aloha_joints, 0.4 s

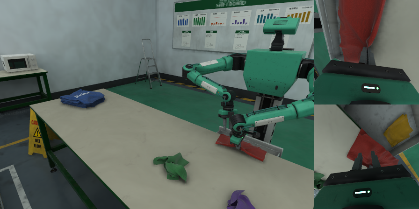R joints 80 36 -104 116 68 -66 29, 491 -84 881, 11 17 -98, -82 57 0, 27. L joints 78 12 -105 68 105 -82 -37, 572 27 828, -39 0 -92, 92 -2 -39, 2. Torso joints 686. Base. Camera 1563 296 1459, -67 -64 -37, -69 72 0
[1.355, 0.203, -1.839, 1.188, 1.826, -1.433, -0.645, 0.02, 1.391, 0.631, -1.810, 2.021, 1.180, -1.149, 0.512, 0.25, 0.686, 0.000, 0.000, 0.000]

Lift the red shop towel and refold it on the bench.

[1.343, 0.150, -1.810, 1.036, 1.889, -1.537, -0.738, 0.01, 1.373, 0.602, -1.765, 2.061, 1.082, -1.229, 0.857, 0.31, 0.686, 0.000, 0.000, 0.000]
